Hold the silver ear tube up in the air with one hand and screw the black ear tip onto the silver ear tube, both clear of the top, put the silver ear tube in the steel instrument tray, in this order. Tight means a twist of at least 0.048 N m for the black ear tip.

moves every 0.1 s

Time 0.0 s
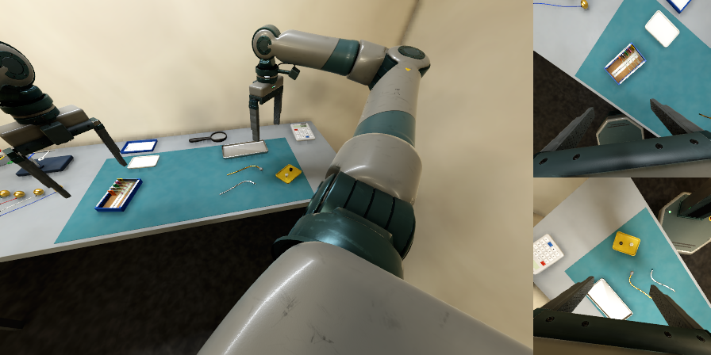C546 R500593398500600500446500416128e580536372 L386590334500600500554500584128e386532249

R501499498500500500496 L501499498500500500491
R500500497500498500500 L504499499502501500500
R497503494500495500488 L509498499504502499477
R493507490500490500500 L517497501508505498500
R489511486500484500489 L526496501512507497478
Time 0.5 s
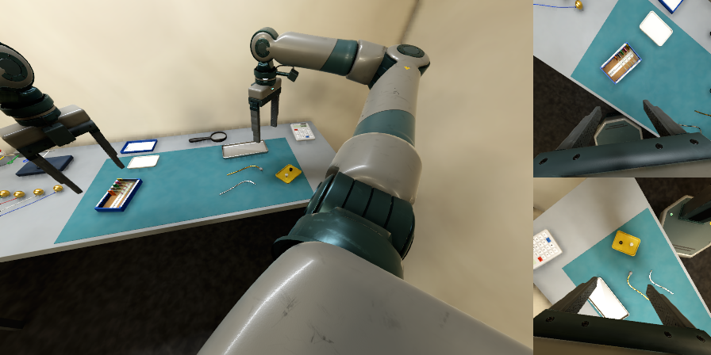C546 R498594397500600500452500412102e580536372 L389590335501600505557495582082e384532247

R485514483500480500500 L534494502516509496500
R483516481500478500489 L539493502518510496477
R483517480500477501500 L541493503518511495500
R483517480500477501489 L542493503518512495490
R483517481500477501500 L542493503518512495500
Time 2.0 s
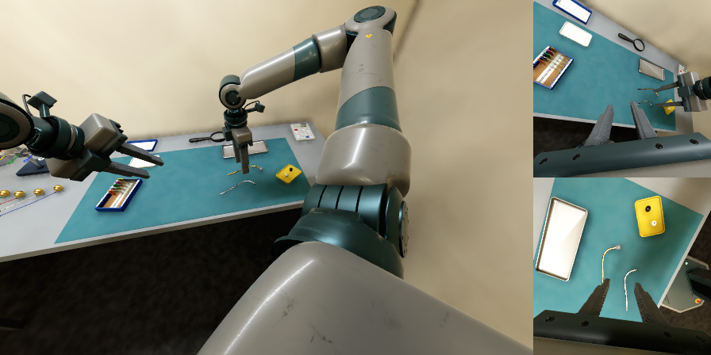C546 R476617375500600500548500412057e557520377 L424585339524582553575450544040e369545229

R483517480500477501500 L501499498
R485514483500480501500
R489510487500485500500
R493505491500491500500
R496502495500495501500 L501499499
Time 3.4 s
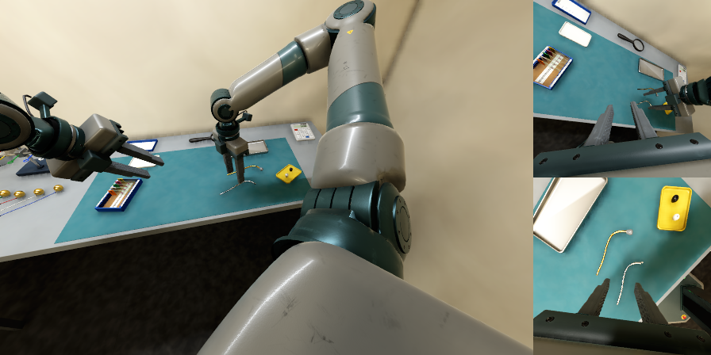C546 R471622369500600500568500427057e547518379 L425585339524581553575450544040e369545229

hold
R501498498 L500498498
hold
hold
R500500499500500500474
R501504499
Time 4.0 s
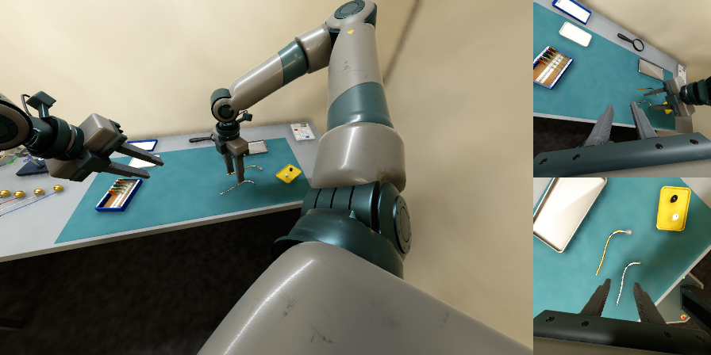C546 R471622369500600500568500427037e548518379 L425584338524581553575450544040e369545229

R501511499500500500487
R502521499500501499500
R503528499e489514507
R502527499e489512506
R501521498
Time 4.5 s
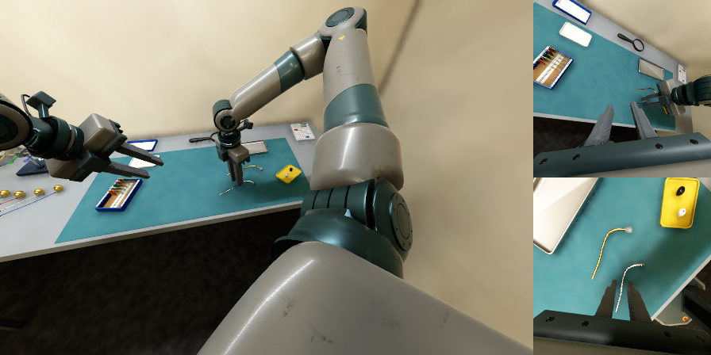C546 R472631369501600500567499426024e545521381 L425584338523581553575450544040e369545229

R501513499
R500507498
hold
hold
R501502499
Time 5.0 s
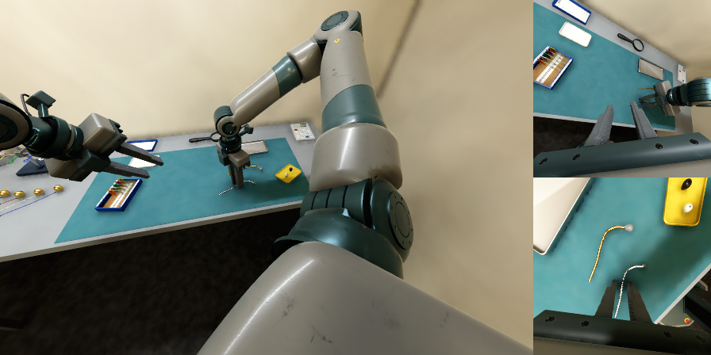C546 R472634369500600500567500426024e543522381 L424584338523581553575450544040e369544229

hold
hold
R501500499500500500489
R500498499500500500476
hold
R500500499500500500504
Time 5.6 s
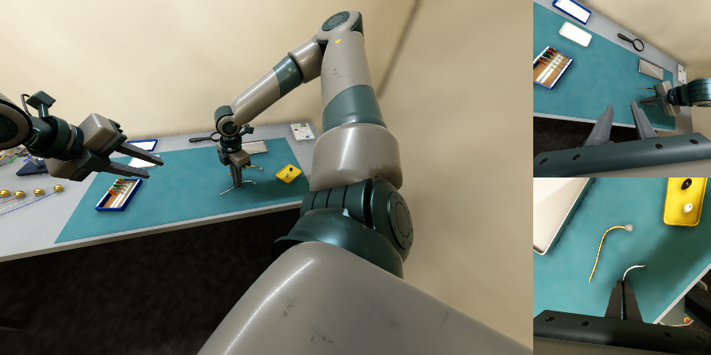C546 R472634369500600500567500426004e544522381 L425584338524581553575450544040e369545229

R500499499
hold
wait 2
R500498499501500500494
hold
hold
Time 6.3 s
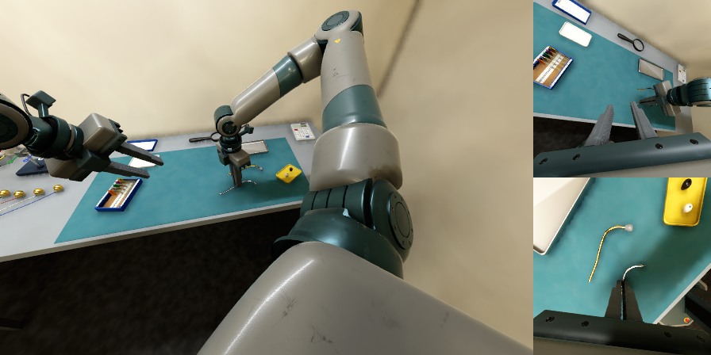C546 R472634369500600500567500426004e543522381 L425584338524581553575450544040e369544229

hold
hold
hold
R500490499 L506498499503501499500
R501479499499500500500 L513497500506503499500
R507462496496499499500 L525495500511507498500
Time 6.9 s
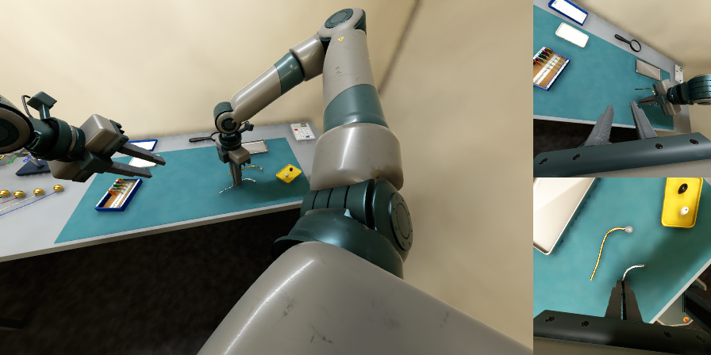C546 R472630369500600500567499426004e545521380 L427584339525579556575448540040e369545228

R515449492491499497500 L535493501515509496497
R524443488486497495500 L542491501518511495500
R530442485481496494500 L545490501520512495500
R534443483478496493500e530509494 L546489501521512495500
R536443482477496492500e524509495 L546490500521512495500
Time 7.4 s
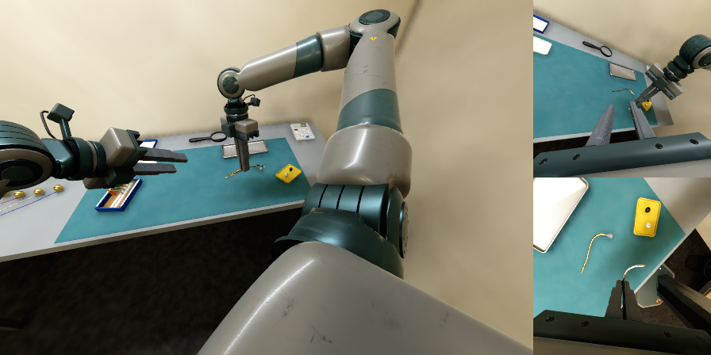C546 R482607364507597478570479431004e559521377 L444581340539561569576436513037e368556227

R536442482477495492500e518507496 L547489500521513495500
R536441482477495491500e514504497 L547489499521513495497
R537441483477495491500e510502497 L546489499521512495500
R536444484477495492500 L546489499521512495500
R530453486481496493500 L546489499521512495500
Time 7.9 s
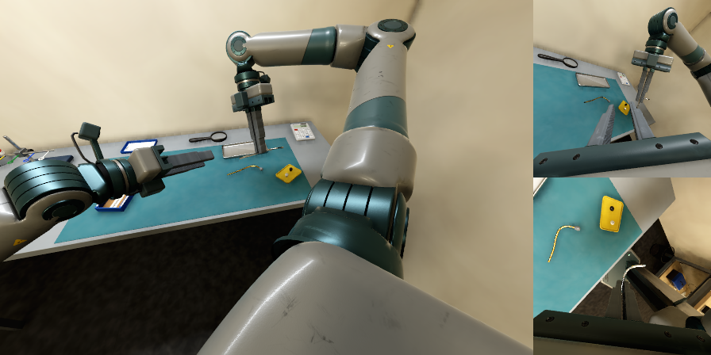C546 R496586358518586452570455445004e567525375 L461577340554539575572432483034e370572229

R522464489485497495500 L547489498521513495500
R514478493 L546489497520512495500
L544489497520512495500
L536491497517510495500
R501498498499500499500 L527493497512507496500
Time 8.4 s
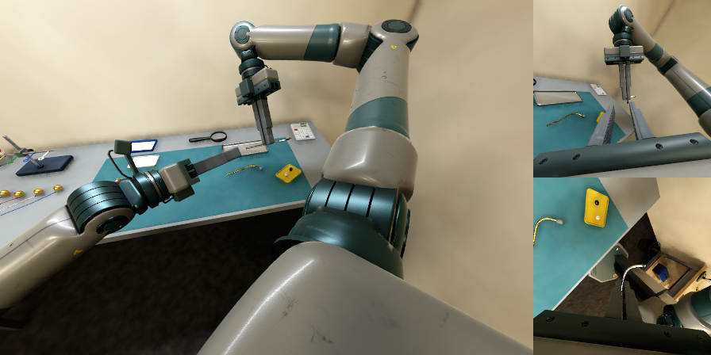C546 R501577356523578442569445453004e569525375 L480573340569512571561437451034e376586233

L516496497507504498500
hold
hold
hold
hold
L504499502500500500497
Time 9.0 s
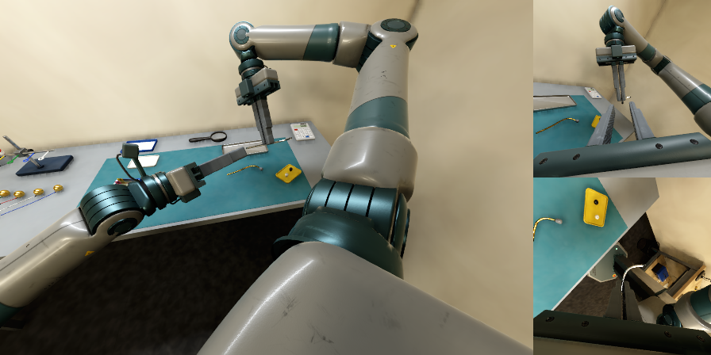C546 R501577356523578441569444453004e568525375 L483572340571508570559439447034e378589234

L508500506501501501492
L516501513501502502500
L521501518501502502494
L522502519500501502500
L520501517
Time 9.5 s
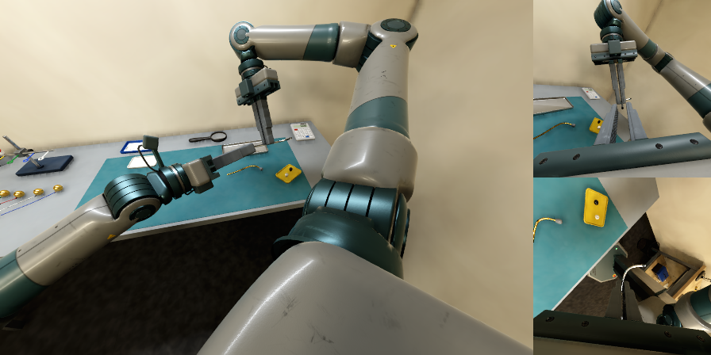C546 R501577356523578441569444453004e568525375 L490573346572509568559441446020e382586241

L515500512500500501500
L510500508
hold
hold
hold
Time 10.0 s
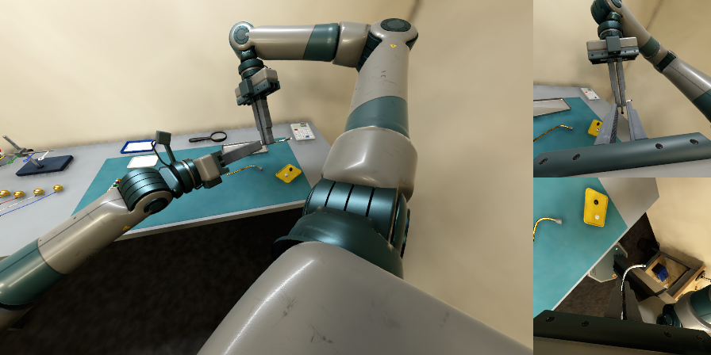C546 R501577356523578441569444453004e568525375 L493573349572510568559441446020e386587245

L501499499501500500480
hold
hold
hold
hold
hold
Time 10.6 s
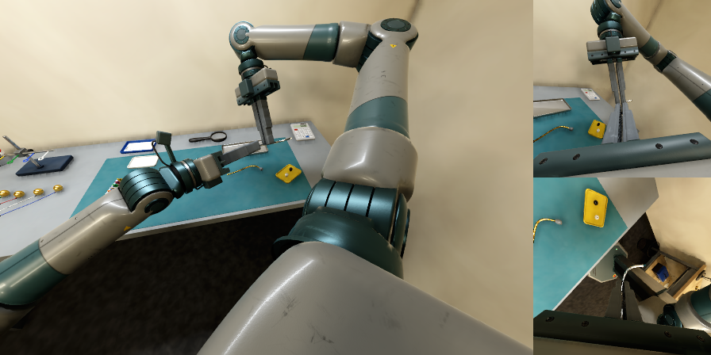C546 R501577356523578442568444453004e568525375 L493573350572510569560441445004e386587245

R501499499500499501522
hold
hold
R500499498500500500500
hold
hold
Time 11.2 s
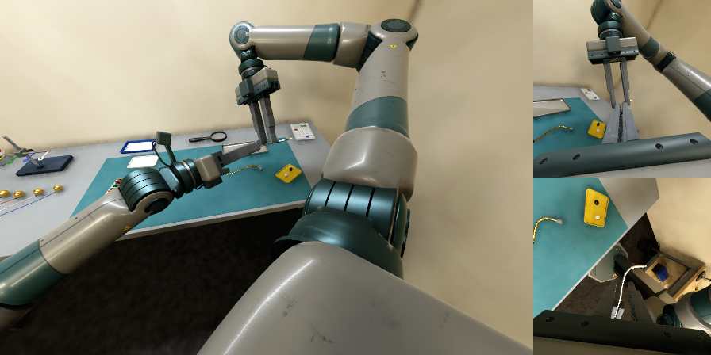C546 R501577356523578442569445453026e568525375 L493573350572509568559441445004e386587245

hold
R499492504
R499487511502501500500
R506492523507503501500
R516501533513505503500e520509494 L500499498499500500500
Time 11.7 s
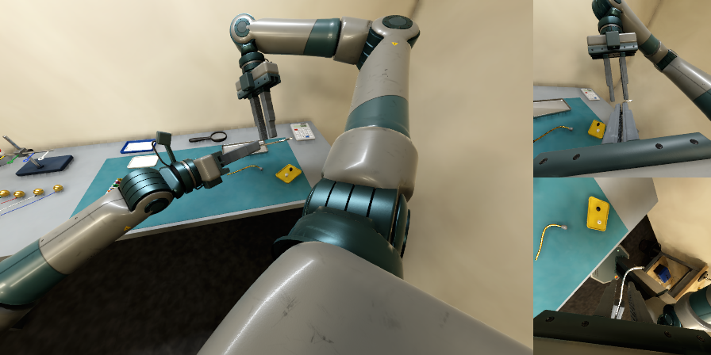C546 R502575361522580444568447450026e568523374 L493573350572509568559441445004e386587245

R525512539518507504500e531529494 L499501498498500498500
R529518539519508505500e533548496 L499502498496499497500
R523518529516507503500e526549498 L497503498496499496500
R514515518511505502500e514538500 L497502498496499496500
R508511510508503501500e506523500 L496502498497499496500
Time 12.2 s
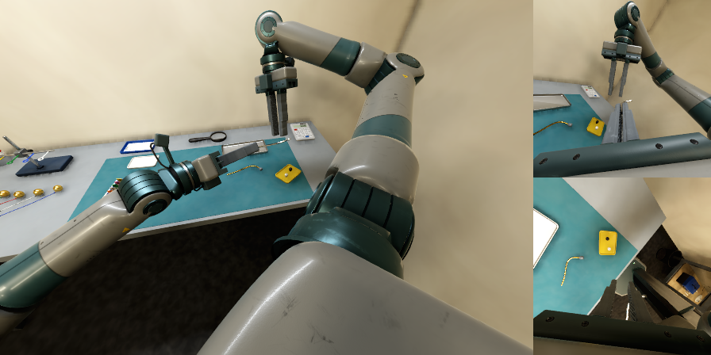C546 R510582374512591461565463434026e579540373 L492575349572510569557436449004e385589244

R506510507506502500500e507513498 L497502498497499496500
R507509506506501500500e509507496 L498502498497499496500
R507509506505501501500e508498495 L498501499497499496500
R506509505505502501500 L498501499497499496500
R507509505505502501500 L498502498497499496500
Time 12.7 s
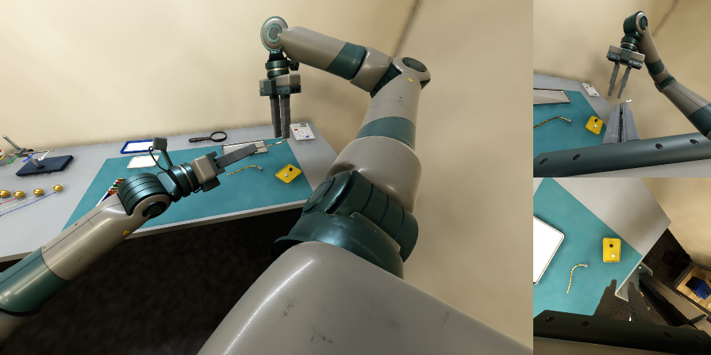C546 R513586377510594468564469429026e583542371 L491576349572509569554430453004e386592243

R509517508508503502500e518467482 L496504498495498495500
R513531512513505503500e523460475 L493506498491498491500
R516545515517507504494e527460470 L491509498488497488500
R517555515519508504500 L490510498487496486500
R516560513518508505500 L489511498486496485500
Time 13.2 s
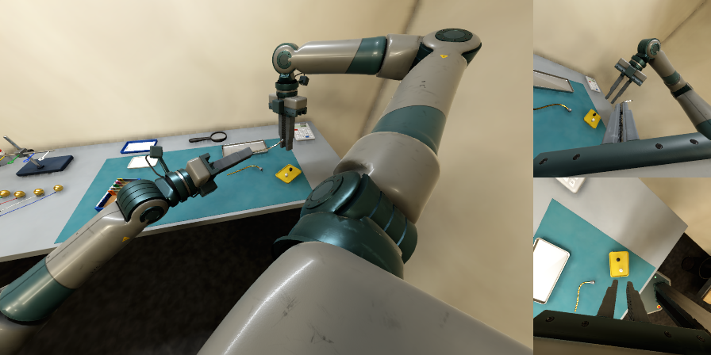C546 R518602383505599486558486420020e592527362 L488579349570508571545417466004e387598241

R515562512517507504500 L489512498486496485500
R513555509513505504500 L488512498485496484500
R509542505 L488512498485496484500
R505526502504501501500 L488512498486495484500
R503515501 L488512498486495485500
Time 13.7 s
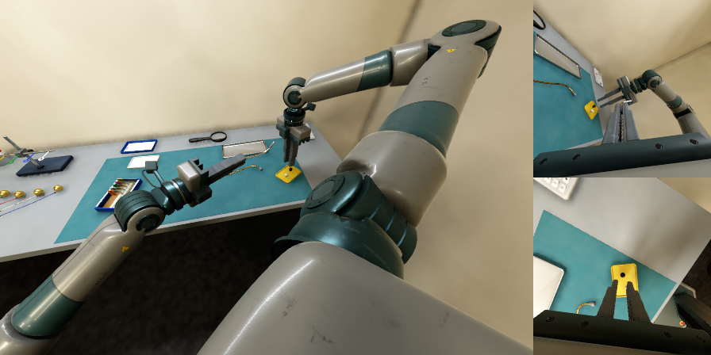C546 R522621386500600499554499416020e596524357 L482585349568508573526404487004e390608236

R501508500 L489512498486496485500
R501504499 L489512498486496485500
L490510498487496486500
L492508498490497490500
L495504498494498493500
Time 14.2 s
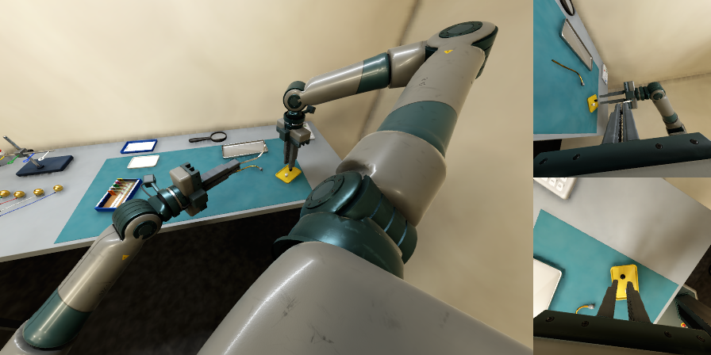C546 R522623387500600500554500416020e596525358 L478589349565509575507400505004e393616232

L497502498497499496500
hold
L500500499499500499500
hold
L500499499
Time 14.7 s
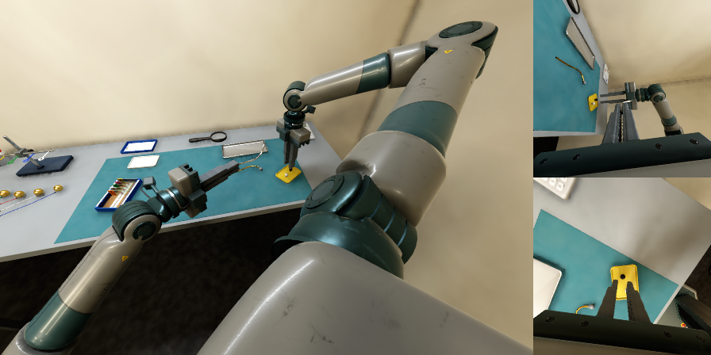C546 R522623387501600500554500416020e596525358 L478590349565509575504400508004e394618231

hold
L500499498
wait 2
R503502500
R505506502501500501500
R507511503
R508514504
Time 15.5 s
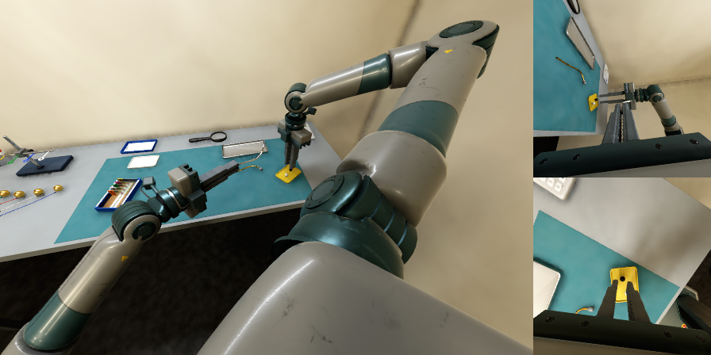C546 R523625387500600500554500416020e596524357 L478590349565509575504400508004e394617231

R506516502
R503515501
R501512499
R501509499
hold
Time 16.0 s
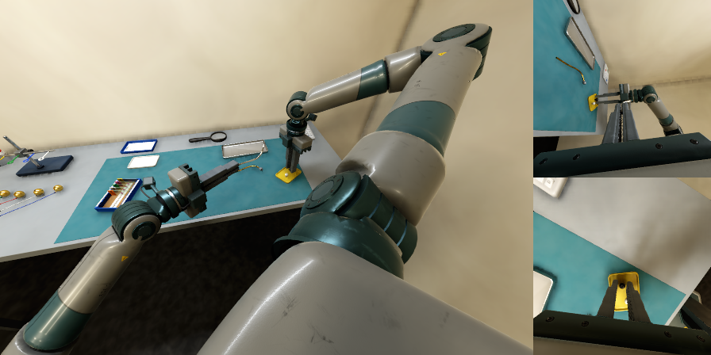C546 R525631388500600500554501416020e595526358 L478590349565509575504400508004e394617231

hold
R500499499
R500499499500500500496
hold
R500499499500500500496
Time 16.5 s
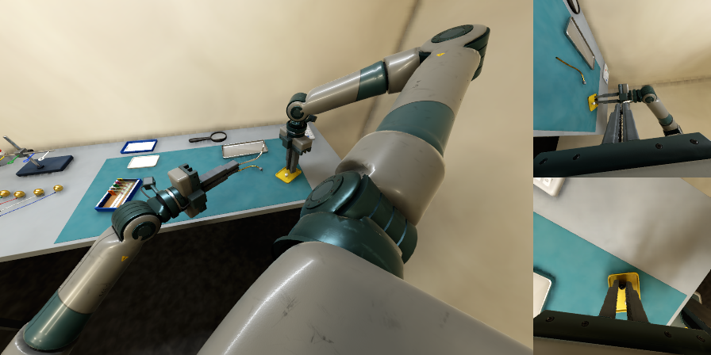C546 R525632388500600500554501416016e595526359 L478590349565509575504400508004e393617231

hold
R500498498500500500497
hold
R500498499500500500497
R500499499500500500497
R500499499500500500497
R500499499500500500497
R501499499500500500497
R501499499500500500497
R501499499500500500497
R500496499501499501497
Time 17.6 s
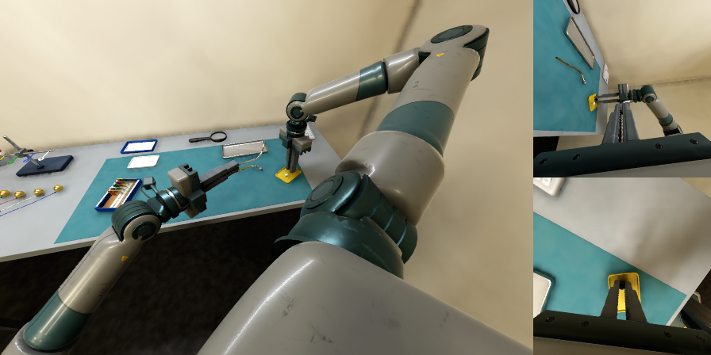C546 R525632388500600500554500416013e595526359 L478590349565509575504400508004e393617231

R500492499501496501497
R499485498501491502497
R498478498501485504497
R497471499501480505497
R495466499501478506497
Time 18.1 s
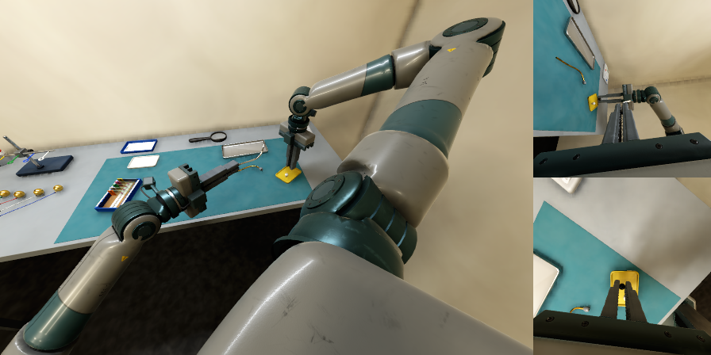C546 R524626388496600501566503425013e597523355 L478590349565509575504400508004e394617231

R492461499500477506497
R488457499500477506497
R485455500501477506506
R484454499501477506500
R484455497501477506500
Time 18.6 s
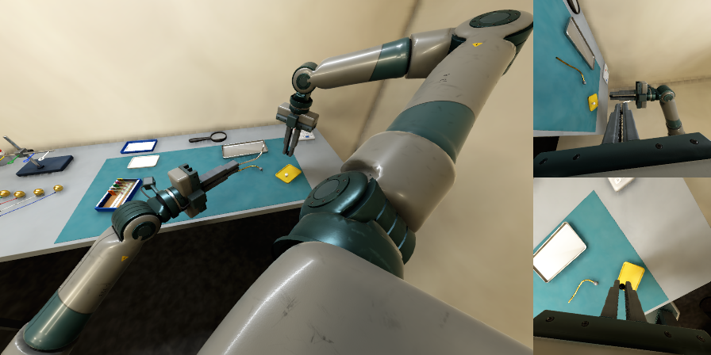C546 R519609389488599499586510450013e601520351 L478590349565509575504400508004e393617231

R484457494501476506500
R484461491500476506500
R484465489500476506500
R484469486500477506500
R485471484501477507500
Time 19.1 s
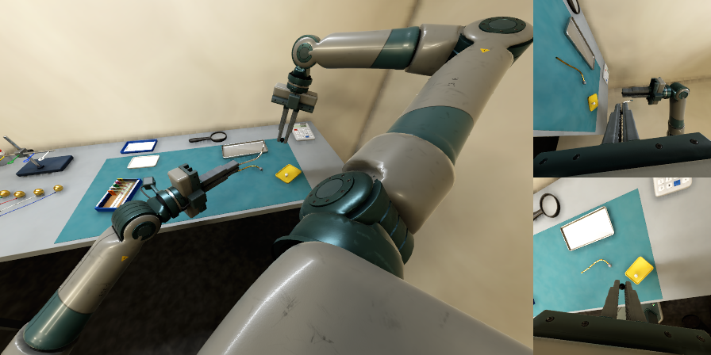C546 R512593386480598494597518482013e602523351 L478590349565509575504400508004e393617231

R485473481501477507500
R486475479501477506500
R486478477501477506500
R486480476500477506500
R487480476500476506500
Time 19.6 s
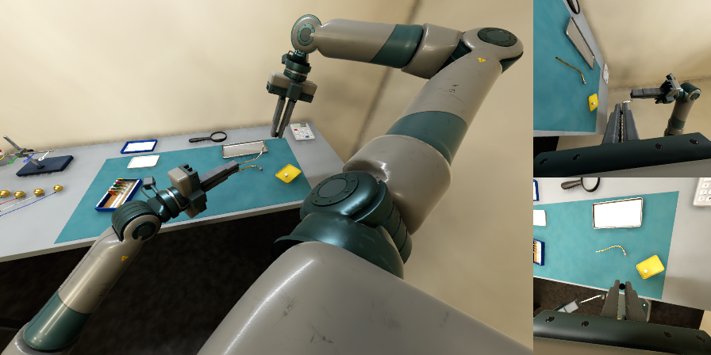C546 R506584377474596488595527514013e602527353 L478590349565509575504400508004e393617231

R487480475500476506500
R487482476501476506500
R488485477501477506500
R489490480501477506500
R492497485500477506500
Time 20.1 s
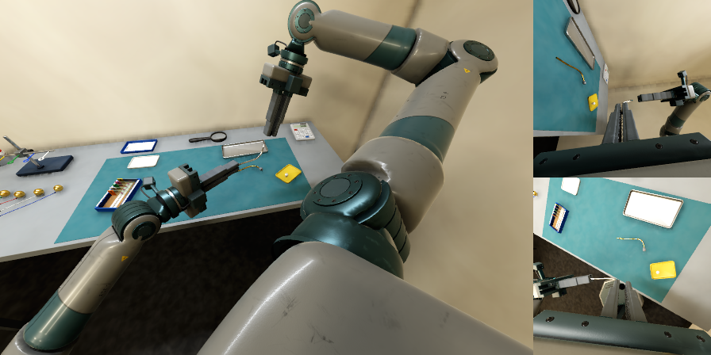C546 R501577368472594480582534545013e599532357 L478590349565509575504400508004e394617231

R494502489500479506500
R497504493500484504500
R499504495500489503500
R499503497
R499502498
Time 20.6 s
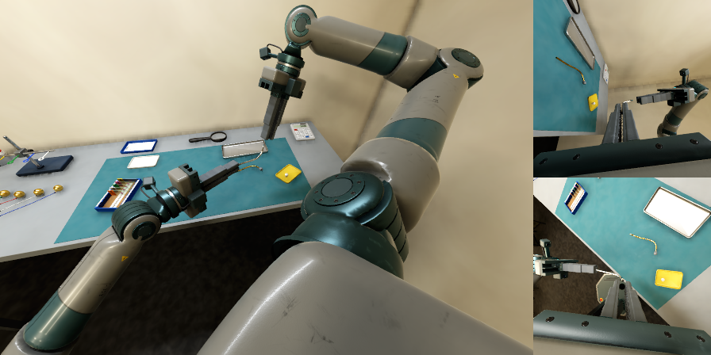C546 R500579366471592474568539562013e598535359 L478590349565509575504400508004e394617231

R499502498
R500501498
hold
hold
R500499498
hold
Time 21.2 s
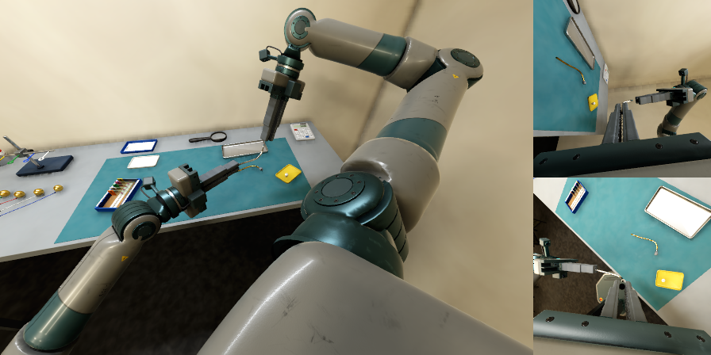C546 R499580366471592473568539562013e598536359 L478590349565509575504400508004e394617231

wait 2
R499500499500500499500
R498502499
R497505499499499498500
R497506498498498497500
R497506498
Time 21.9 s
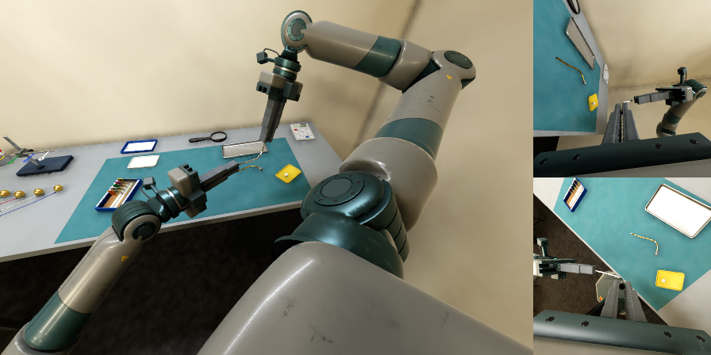C546 R498581366473592472568538562013e596537361 L478590349565509575504400508004e394617231

R497505498
R498504497
R499503497
R499503497
hold
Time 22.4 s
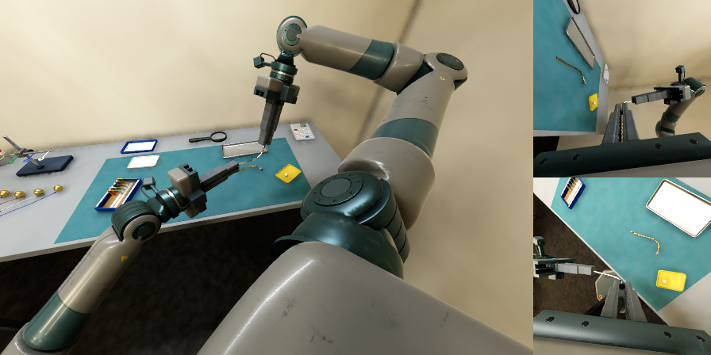C546 R498583365475592471568538563013e595538362 L478590349565509575504400508004e393617231

hold
hold
R500500498
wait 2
R500498498
R501497499
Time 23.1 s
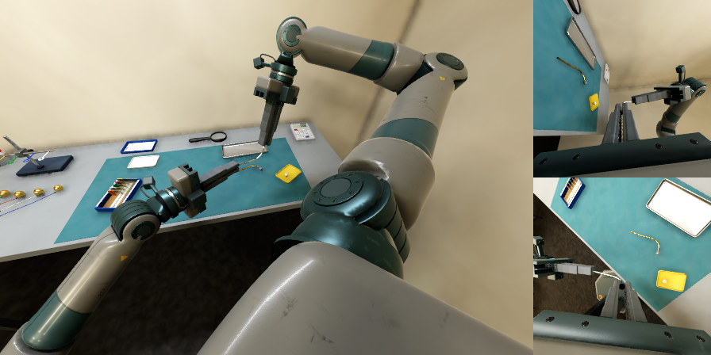C546 R498583365475592471568538563013e595538362 L478590349565510575505400509004e393617231

R502495499502501501500
R503494500503501501500
R504494500504502501500
R503496500504502501500
R502497499
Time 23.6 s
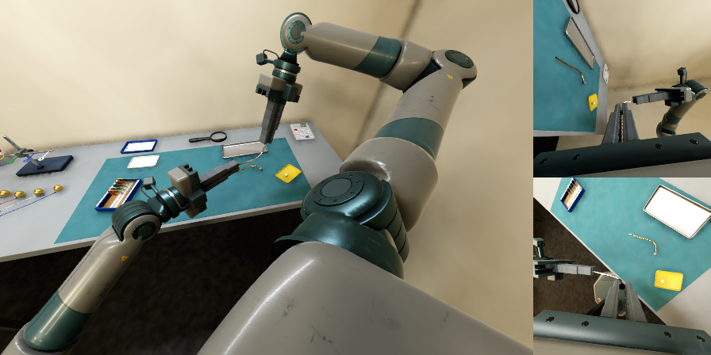C546 R499582366473593476569536563013e597536360 L478590349565509575504400508004e394617231

hold
hold
hold
R501499499501500501500
R501499498
R501499497502501501500
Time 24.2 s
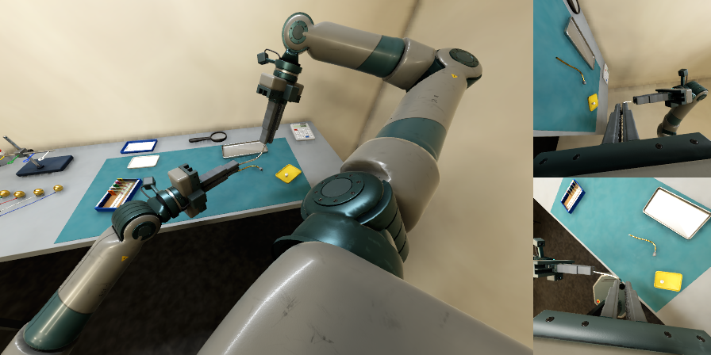C546 R499582365472593477569536563013e598536359 L478590349565509575504400508004e394617231

R501499497502501502500
R500499497502501502500
hold
hold
R501499498501500500500
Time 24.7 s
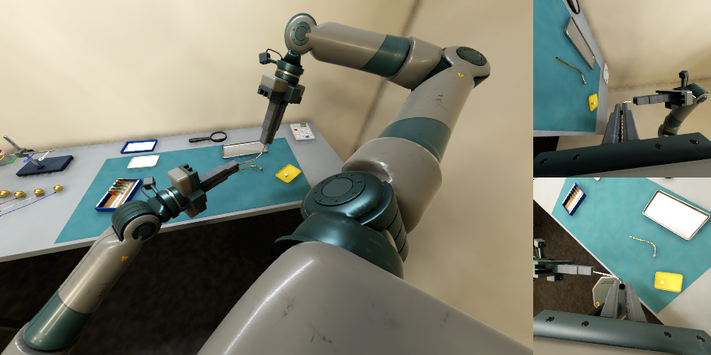C546 R499582365470593479569536563013e599534358 L478590349565509575504400508004e393617231

hold
hold
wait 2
R500500499
R499501499
R499502498
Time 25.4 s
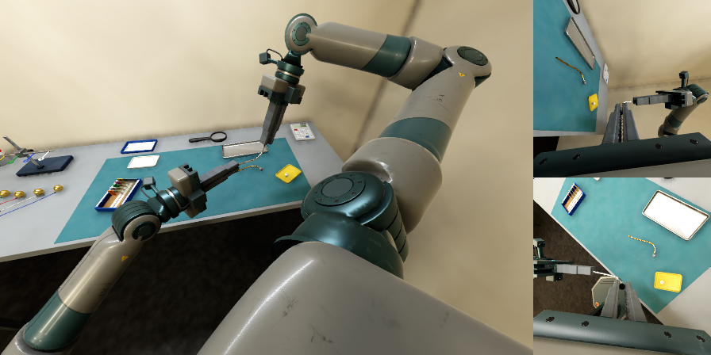C546 R499582365470593480569536563013e600534357 L478590349565509575504400508004e394617231

R499502498
R499502497
R499502498
hold
hold
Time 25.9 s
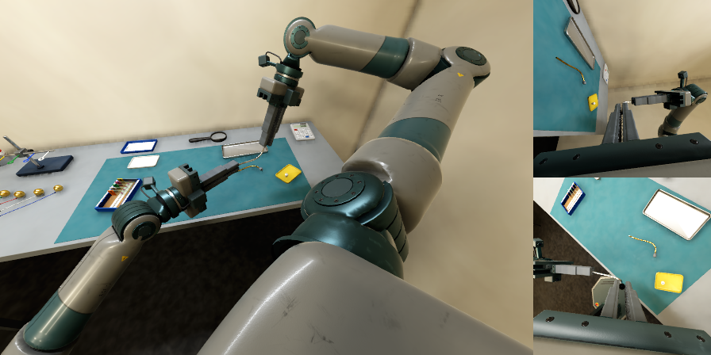C546 R498584365470593479569536563013e599534358 L478590349565509575504400508004e394617231

hold
R500499498494522495500
R500499498487543491500
R500499498482559487500
R500499498480564486500
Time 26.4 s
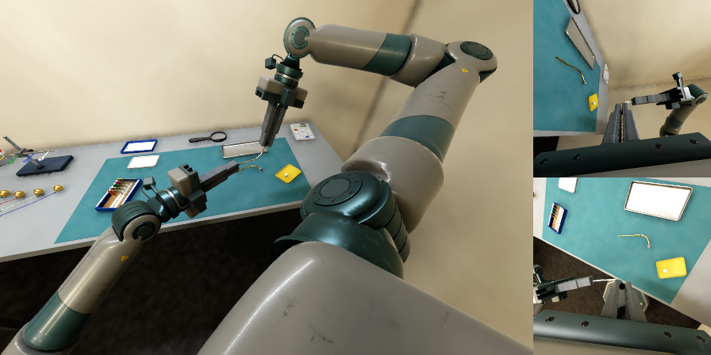C546 R498584365470593480589535529013e600531356 L478590349565509575504400508004e393617231

R500499499479566486500
R500499499479567486500e497469490
R500499499479567486500
R500499498479567485500
R500499498479567485500e491458486
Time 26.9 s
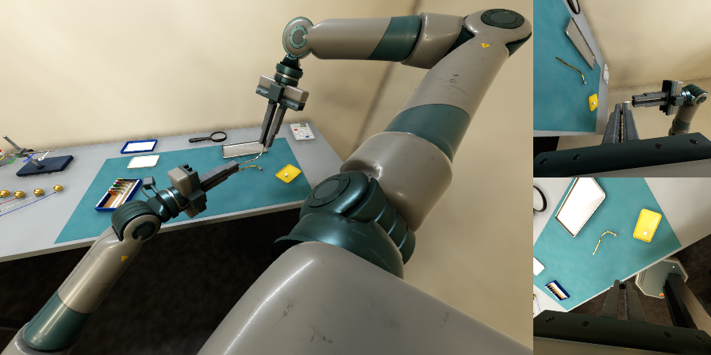C546 R498584365470593480576510435013e599519352 L478590349565509575504400508004e393617231

R500499498479567485500
R500499498479567486500e485450482
R500498499479567486500
R500498499479567486500e476447480
R500499499479567485500
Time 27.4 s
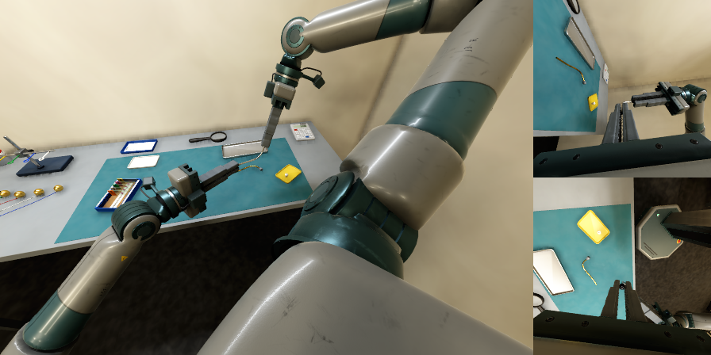C546 R498584365470593479489475404013e593498344 L478590349565509575504400508004e393617231

R500499499480566485500e466449480
R500499499480565485500e473462486
R500499499481564486500e483478492
R501499499481564486500e494493499
R501499499480564486500e497498501
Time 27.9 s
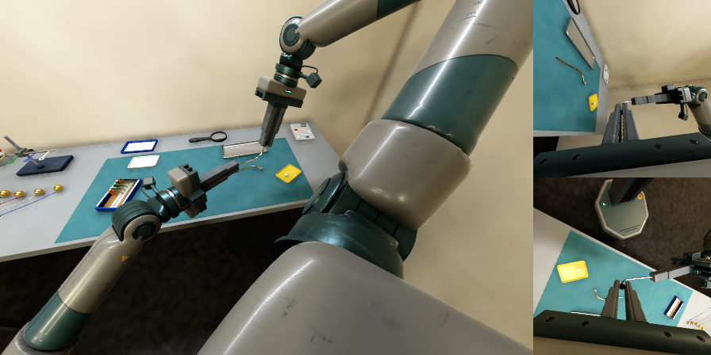C546 R498584365471594480414465463013e584484338 L478590349565509575504400508004e394618231

R501499498480564487500e496498500
R500499498480564487500e498500501
R500499498480564487500e498500501
R500499498480564487500e499502503
R500499499480564487500e499502503
